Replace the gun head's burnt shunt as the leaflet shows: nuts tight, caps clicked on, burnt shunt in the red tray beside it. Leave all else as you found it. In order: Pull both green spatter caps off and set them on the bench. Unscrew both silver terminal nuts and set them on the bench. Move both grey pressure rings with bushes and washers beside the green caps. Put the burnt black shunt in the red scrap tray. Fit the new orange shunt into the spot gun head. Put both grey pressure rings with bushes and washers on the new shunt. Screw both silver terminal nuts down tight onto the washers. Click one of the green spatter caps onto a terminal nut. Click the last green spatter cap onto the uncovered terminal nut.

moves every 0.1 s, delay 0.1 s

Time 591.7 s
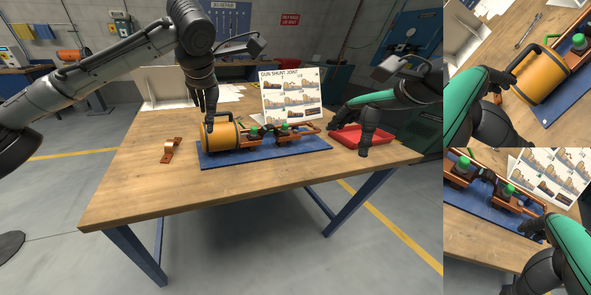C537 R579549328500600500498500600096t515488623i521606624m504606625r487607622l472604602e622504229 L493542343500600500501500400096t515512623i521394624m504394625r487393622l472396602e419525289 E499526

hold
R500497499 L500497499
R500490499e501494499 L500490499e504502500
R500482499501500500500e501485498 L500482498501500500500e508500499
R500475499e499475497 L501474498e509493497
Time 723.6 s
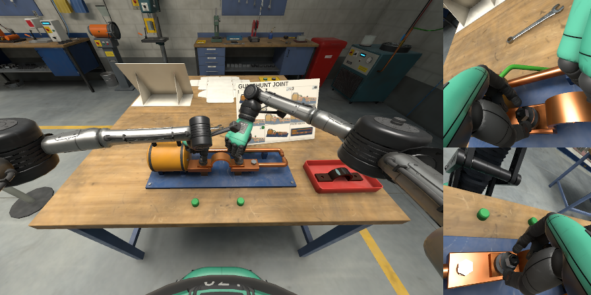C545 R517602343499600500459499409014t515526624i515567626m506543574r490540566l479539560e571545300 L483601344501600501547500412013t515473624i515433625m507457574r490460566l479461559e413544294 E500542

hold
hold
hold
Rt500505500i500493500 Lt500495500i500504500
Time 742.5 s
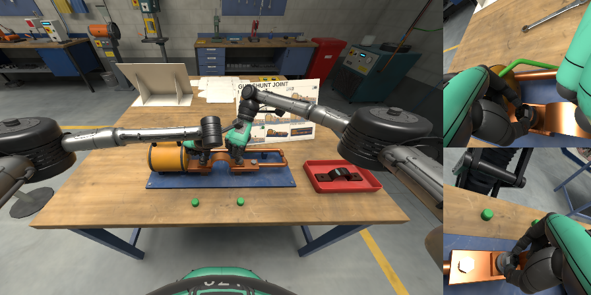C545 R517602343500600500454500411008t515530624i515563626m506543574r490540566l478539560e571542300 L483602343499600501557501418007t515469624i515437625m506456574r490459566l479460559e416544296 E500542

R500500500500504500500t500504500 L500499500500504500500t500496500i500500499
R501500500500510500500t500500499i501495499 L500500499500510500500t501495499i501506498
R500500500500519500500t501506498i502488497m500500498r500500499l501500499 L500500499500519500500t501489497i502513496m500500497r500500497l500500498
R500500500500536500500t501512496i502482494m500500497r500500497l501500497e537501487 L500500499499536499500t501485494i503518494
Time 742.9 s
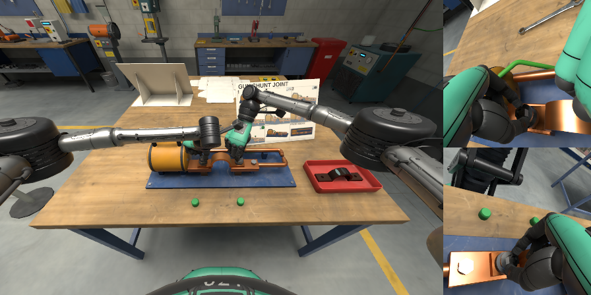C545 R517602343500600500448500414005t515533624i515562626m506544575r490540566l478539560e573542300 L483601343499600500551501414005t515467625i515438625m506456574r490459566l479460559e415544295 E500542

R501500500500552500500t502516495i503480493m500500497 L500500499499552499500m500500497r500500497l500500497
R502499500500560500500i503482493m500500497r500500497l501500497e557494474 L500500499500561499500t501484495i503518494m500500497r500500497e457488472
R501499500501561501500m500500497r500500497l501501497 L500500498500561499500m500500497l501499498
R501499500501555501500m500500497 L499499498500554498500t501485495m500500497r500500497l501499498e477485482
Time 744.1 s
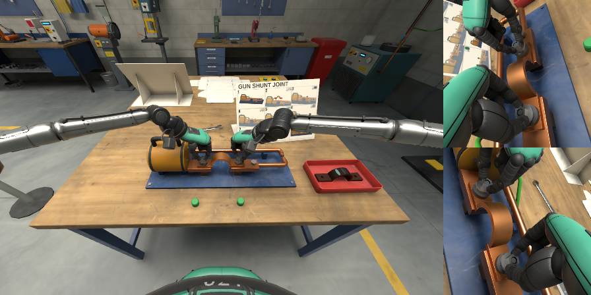C545 R517602342500600499433501574004t515534624i516560626m506544565r490541557l479540552e605534283 L483602343500600501402500478003t516465624i515439626m507456564r490459557l479459552e397540284 E500542

R500500500500556500500 L500499500499556500500
R500500500500560499500m500500499r500501499e465509525 L500499501500561500500
R500500500500562499500 L500499501500563500500e559495529
R500499499500556498500 L500499500500556501500
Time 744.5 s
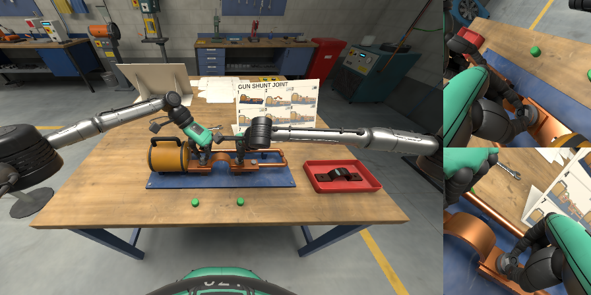C545 R517602343499600499502501600004t515533624i516559625m506545563r490542556l478541551e597539289 L483602343501600500414501551004t515466624i515439626m507455562r490457556l478458551e413546294 E500542

R500499499500534498500 L500498500500534501500
R499499499500513498500
L500498500
Rt503517494i503484494r500501500
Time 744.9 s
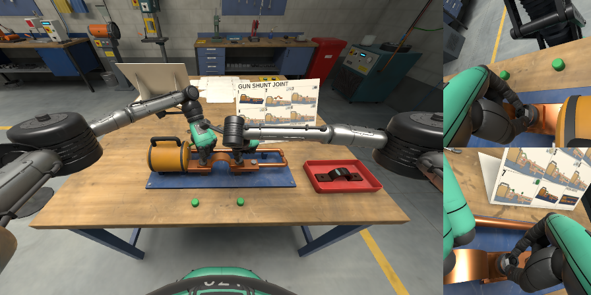C545 R517602343499600500551500586004t515533624i516559625m507545563r490542556l478541551e585542295 L483602343501600499451501587004t515466624i515440626m507455562r490457556l478458551e427544299 E500542

R500499499
hold
Rt502511497i502489497 Lt501490497i502512496
R499499499500499500500t500502499i500497499 L500499500500499500500t500498499i500503499
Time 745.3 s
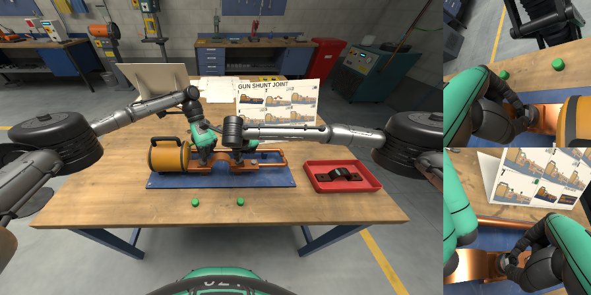C545 R517602343500600500551500586004t515533624i516559625m506545563r490543556l478541551e585542295 L483602343501600499451501587004t515466624i515440626m507455562r490457556l478458551e428544299 E500542

R500499500500492500500t499499500i499500500 L500499500500492500500t500501500i500499500
R500500500500472500500t499498500i499501499 L499499500500472500500t500501500i500499500e471499491
R500500500500453500500t500498500i500501499 L499499500501453500500t500502500i500498500
R500500499500443500500t500498500i500502500e541490476 L498500499500443500500t500502500i500498500
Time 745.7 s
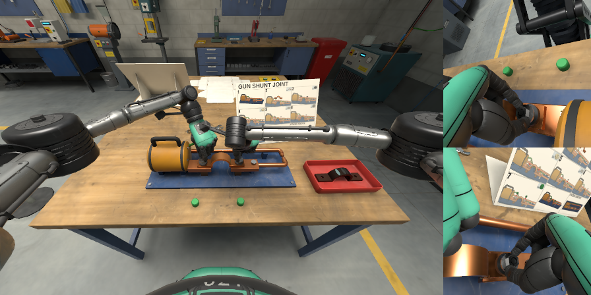C545 R517602343500600500537500593007t515531624i516561626m507545563r490543556l478541551e589541294 L483602343500600499438501579007t515468624i515437626m507455562r490457556l478458551e423544298 E500542

R501499499500443501500t500496500i500505500m500500502r500499502l500499501 L499500498500443499500t500505500i500496499m500500502r500501502l500501501
R501499499500446501500t500495500i499505500m500497504r500497504l501497503e529489479 L499500498500446499500m500503504r500503503l501503503e456493473
R501500500500449501500t500498500i499503500m500500505r500498506l500498505e518486486 L500500499500450499500m500501505r500502506l500501504
R501499500500453501500m500498505r500500504 L500500499500454499500m500500506r500501504l500501503
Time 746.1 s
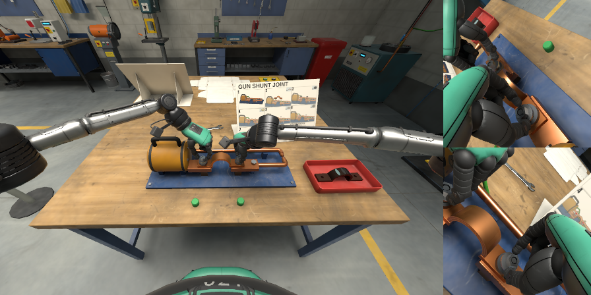C545 R517603342501600499462501593013t514527624i515566625m507544565r490542558l478540552e603537285 L482602343499600500401499513012t515472624i515433625m507456564r490459558l478460552e404543289 E500542

R501499501500458501500m500500507r500500503l500500502 L500501499500457499500i500501500m500500506l500499504
R501499501500460501500r500500502l501500502 L501500498500459499500m500500502r500500502l501501504
R501499501500459501500m500501504r500500502 L501500498500459499500m500500502r500500502l501501504
R500499500499458501500r500500502e491521506 L501500498500459500500m499500502r500500502
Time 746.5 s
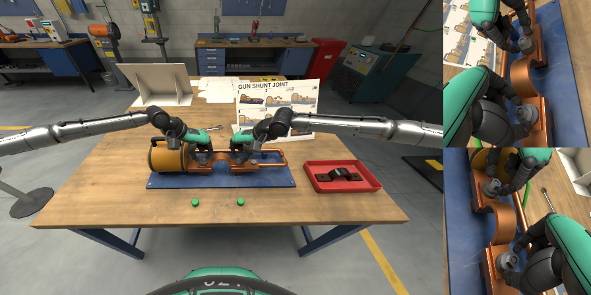C545 R517603342502600500416501554014t515527624i515567626m507543572r490541563l478539556e605534284 L482602343500600500412499453013t515473624i515433625m507457571r490460562l478460557e395539282 E500542

R500499500499455501500r500500502l500500502 L501500500500456501500r500500502
R500500500499451501500 L501500501500451501500m500500502r500500502
R500500501500447501500 L501499501501447501500m500500502r500500502
R499500500500444500500r500499501l500500501 L501500501501444501500
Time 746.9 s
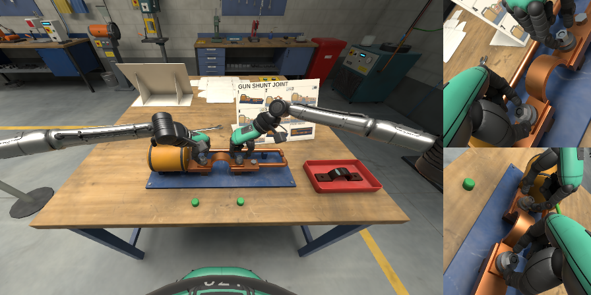C545 R517602343501600500400501495014t515527624i515567626m507543574r490541565l479539559e599542288 L482602343500600499455499411013t515473624i515433625m506457573r490460565l479461559e396538283 E500542

R499500500500442500500 L501500501500442501500e539510527
R499500500500441499500e442496524 L501500501500441501500
R500499500500446499500 L500499501500446502500
R500498501500466499500 L500500499500466502500
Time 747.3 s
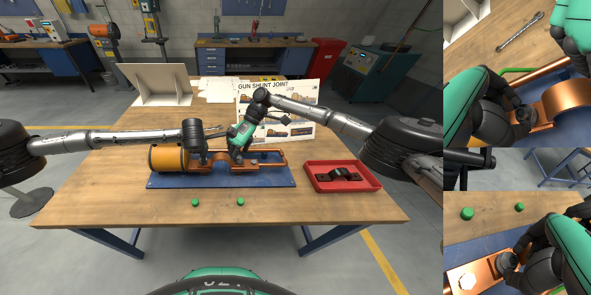C545 R517602343499600500434499425014t515527624i515567626m507543574r490540566l478539560e579544298 L483601343501600500531500405013t515473624i515433625m506457574r490460566l479461560e409543292 E500542

R501499500 L500500498
hold
hold
hold
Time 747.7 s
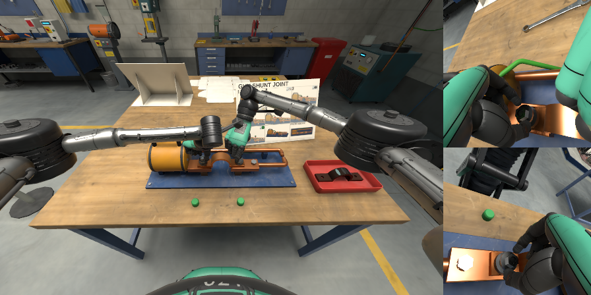C545 R517602343499600500459499409014t515527624i515567626m507543574r490540566l478539560e570543300 L483601343500600501558501419013t515473624i515433625m506457574r490460566l479461560e416545295 E500542

hold
Rt500503500i500496500 Lt500498500i500502500
Rt500504500i500494500 Lt500496500i500504500
Rt501504500i501494500
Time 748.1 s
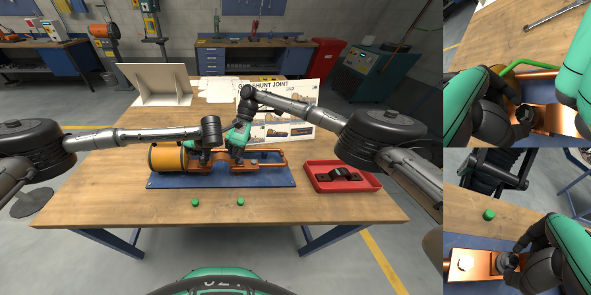C545 R517602343500600500458500409013t515527624i515566626m507543574r490540566l478539560e570543300 L483601343500600500558501418012t515472624i515433625m506457574r490460566l479461560e416545295 E500542

Rt500504500i501494500 Lt500496500i500504500
R500500500500502500500t500504500i500499499e502496500 L500500500500502500500t500497500i500504500
R500500500500505500500i500499499 L500500500500504500500t499497500i500504500
R501500501500510500500i500494499 L500500500500510500500t500497500i500499500
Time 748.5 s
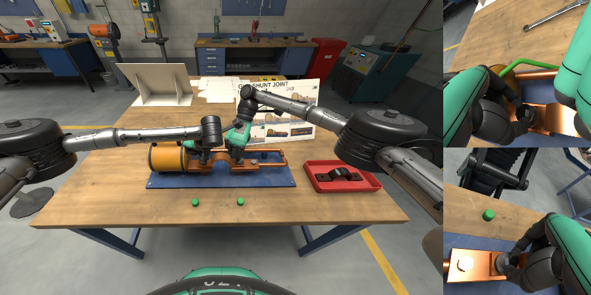C545 R517602343500600500458500409006t515532624i515562626m507544574r490540566l478539560e571543300 L483601343500600500557501418006t515468624i516437625m506457574r490460566l479461560e416545295 E500542

R500500500500518500500t501507498i502487497m500500498r500501498l500501498 L500500500500519500500t500496498i501505498r500500499
R500500500500536500500t501513495i503481494m500500497r500500497l501500497 L500500500499536499500t501490497i502512496m500500497r500500497l500500498e471489486
R501501500501553500500t502515495i504480493m500500497r500500497l501501497 L499500499499552499500t501485495i502518494l501500497
R501500500500562500500t502515495m500500497r500500497l501501497e559498474 L499500498500561499500t501485495i502516494m500500497r500500497
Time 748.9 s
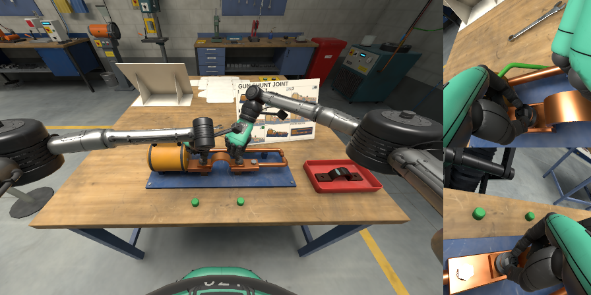C545 R517602343501600500435500424004t515533624i516560626m507544572r490540564l479539558e578543298 L483602343500600500533500406004t516466624i516438625m506457574r490460565l479461559e410543293 E500542

R501500500500562500500m500500497r500500497 L499500498500562499500m500500497r500500497l501499497
R501500500500555501500i501482493m500500497r500500497l500500498 L499500498500555498500m500500497r500500497e476486481
R501500500501548501500t504515495m500500497r500500497l500500498e531482480 L499500499500547498500m500500497r500500497l500500498
R501500500501544501500 L499500499500542499500m500500497r500500497l500500498
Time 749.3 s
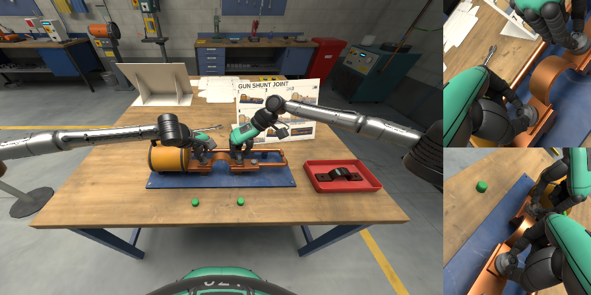C545 R517602343501600499400501496003t514533624i518559626m507544568r490540561l479540555e598541288 L483602343499600500453499412003t516465623i515438625m506456569r490460561l479460555e396538283 E500542

R501500500501542501500m500500497r500501497l500501498 L499500500500541499500
R501501500500540500500 L499499500500540499500m500500497r500499498l500499498
R501501499500539500500e504497496 L499499500500539499500
R501501499500541500500m500501498r499501499l500501499 L500499501500541499500i503517494m500500497r500499498l500499498e514523509
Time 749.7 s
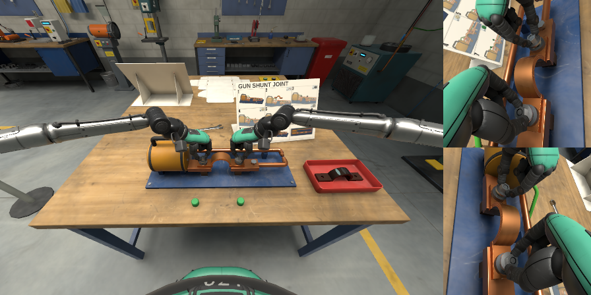C545 R517602343500600500414500552004t516533624i516559626m507544565r490541558l479541552e605534284 L483602343499600500412500452003t516465623i515438625m506456566r490460558l479460553e395537282 E500542

R501501499500544500500 L500499501500543500500
R500501500500546499500 L500500500499546500500
R500501500500552499500r500501499l500500499 L500500500499552500500m500499499r499498499l500499499
R500501500500559499500 L500499501499559500500
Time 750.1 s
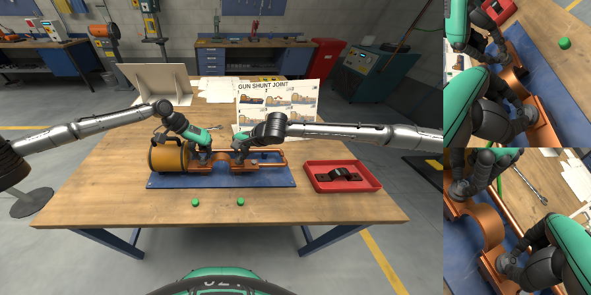C545 R517602343500600499458501591004t516533624i516559626m507545563r490542557l478542551e604536285 L483602343500600501400500509003t516465623i516438625m506456563r491459556l479459551e402544288 E500542

R500501499500563499500e457510527 L500499501500563500500e558497530
R500501499500560499500 L501499501500560501500
R499500499500539498500 L501498500500539501500e540492515
R499500498500517498500 L500499500499516501500
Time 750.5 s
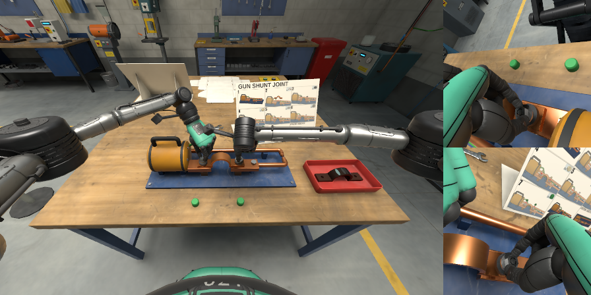C545 R517602343499600500538500592005t515532624i516559625m507545563r490542556l478542551e589540294 L483602343501600500439501579003t516465623i516438625m506455563r490457556l478458550e423545298 E500542

hold
L500499500500500501500
hold
R499500499499499500500
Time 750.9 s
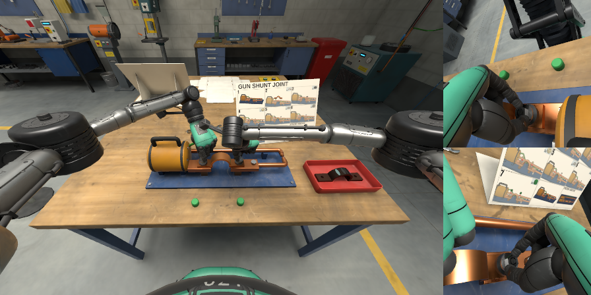C545 R517602343500600501552499586004t515532624i516559625m507545563r490542556l478542551e585541296 L483602343501600499451501587003t516465624i516439625m506455563r490457556l478458550e428544299 E500542

Rt502513496i502488496 Lt499490497i502513496
Rt501504499i501496499 L500499500500499500500t500497499i501504499
R500500499500495500500t500499500i500501500 L500499500500495500500t500501500i500499500
R500501500500476500500t500498500i500501500 L500499500500476500500t500501500i500499500
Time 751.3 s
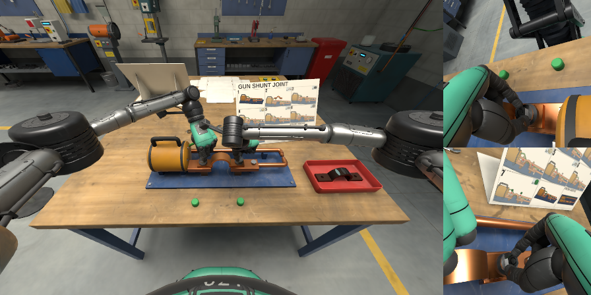C545 R517602343500600500551500586005t515532624i516560626m507545563r490542556l478542551e585541296 L483602343500600499451501587004t516466624i516438625m506455563r490457556l478458550e428544300 E500542

R500500500499456500500t500498500i500501499e534490483 L499500499500455500500t500502500i500498500e454501484
R500500499499445500500t500498500i500502500 L498500498500443500500t500502500i500498500
R500499499500443501500t500495500i499506500m500500502r500499501l500499501e539488475 L499499498500441499500t500503500i500497500
R501499499501445501500i499505500m500500504r500497503 L500499498501444499500
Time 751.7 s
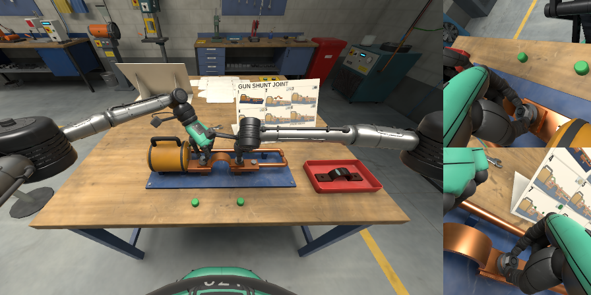C545 R517603343501600499504501600009t515530624i516563626m507545563r490542556l478542551e596538290 L483602343499600500415499552008t516468624i516435625m506455563r490457556l478458550e413544294 E500542

R501499500500447501500t500498500i499505499m500499504r500498506l501498505e521486484 L500500499500447499500e462489475
R501500500500451501500i500501500m500497505l501499504 L500500499500451499500t500503500m500501505r500501502l500501501
R501499502500456501500m499498505l501498504 L500500499500455499500t499503500m500501506r500502506l501502505
R501499501500460501500m499500503r500500502l500499504 L500500498501459499500m500500507r500501505l500502504
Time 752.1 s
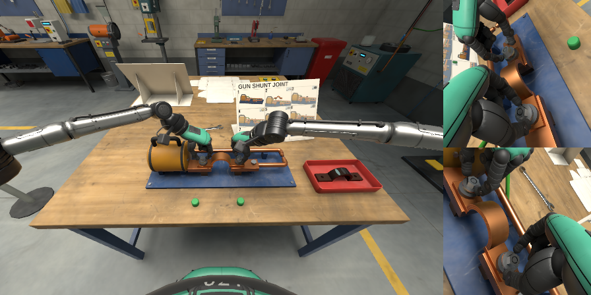C545 R517603342501600499436502577015t515526624i515568625m507543568r490540561l478540555e605534284 L482602343499600499402499480011t516471624i516433625m506456564r490458556l478458551e398541285 E500542

R501498501500460501500i500499500m500500502r500500502l500500504 L501500498500460499500i499500500r500501503l501501506
R500499501500459501500m500500502r500500502e492520505 L501499499500459499500m500499504r500500502
R500499500500458501500m500500502r500500502 L501499500500457500500t500501501m500500502r500500502l501500504
R500500500500453501500m500501502r500500502 L501499501500452501500m500500502r500500502l500500502
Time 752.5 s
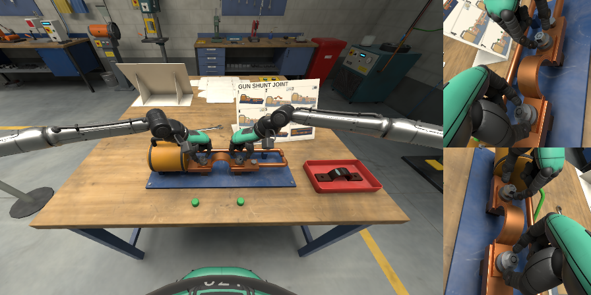C545 R517602343501600500405501531013t515526624i515568626m506542571r490540564l478539559e603537285 L482602343500600500428500430014t515473624i515433625m507456571r490459562l479461557e394537282 E500542

R500500500500448501500 L502500501500447501500m500500502r500500502
R499500501499444500500m500501502 L501500501500443501500r500500502
R500500501499443500500 L501500501501442501500r500500502
R499499500500442500500e444498525 L500500501500441502500m500500501e545512528
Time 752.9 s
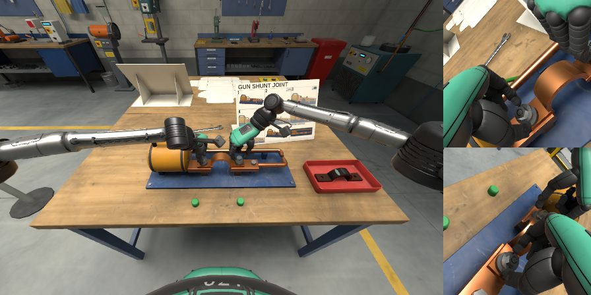C545 R517603343500600500407500462014t515526624i515567626m507543573r490540566l478539559e591544292 L483602344501600500491500400014t515474625i515433625m507456573r490459564l478461559e401541287 E500542

R500499500500445500500 L501500500500443502500r500501501
R500498500501462499500 L501499499500461502500
Re482494506 L501499498500482502500
L499500499499496501500
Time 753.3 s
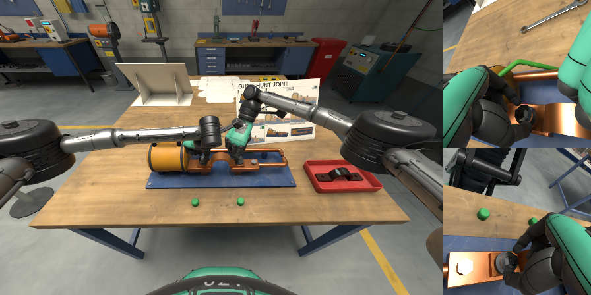C545 R517602343498600500454499411014t515526624i515567626m506543574r490540566l478539560e572543299 L483601343501600501559500419014t515474625i515433625m507456574r490460566l478461559e417545295 E500542

hold
R500500500500500499500
hold
hold
